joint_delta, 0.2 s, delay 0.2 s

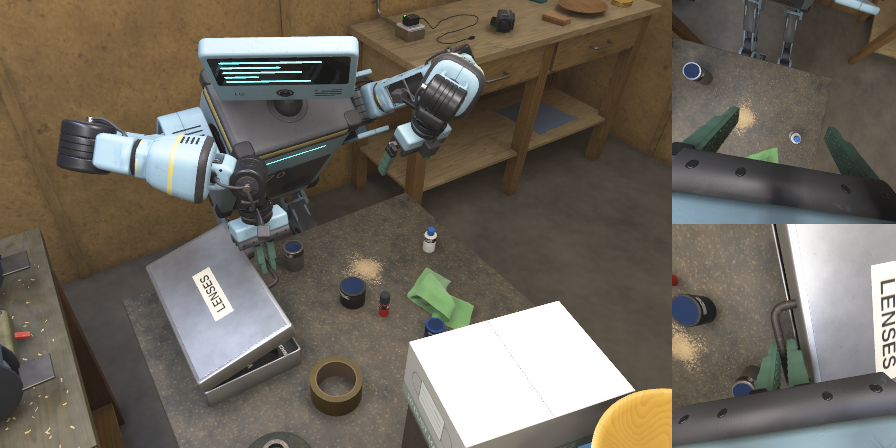R joints -1 136 52 120 114 -71 62, 470 -218 124, 17 1 -99, 0 -100 -1, 10. L joints 163 23 -103 76 -36 115 -121, 464 134 263, -42 -1 -91, -1 100 -1, 110. Torso joints 256. Base. Camera 1248 -505 930, -66 39 -65, 51 86 0

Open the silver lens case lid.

R535470519464533429451497 L500498500498500501500500 B500500500
